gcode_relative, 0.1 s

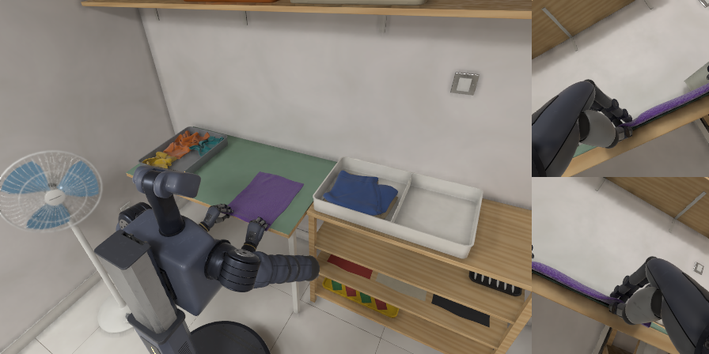R 499 33 775, 89 25 -39, 41 0 91, 2, tips 15 36 125, 22 52 126, 5 53 127, -13 49 122, -28 49 109. L 498 198 775, 89 -24 -40, -41 0 -91, 2, tips 16 -33 126, 24 -50 126, 4 -51 127, -12 -50 123, -28 -49 110. Base. Camera -373 -684 1880, 64 47 -60, 53 -84 -9

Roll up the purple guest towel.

T1 G91 G1 X0.0 Y0.0 Z0.0 A0.0 B0.0 C0.0 S0.0
T2 G91 G1 X0.0 Y0.0 Z0.0 A0.0 B0.0 C0.0 S0.0
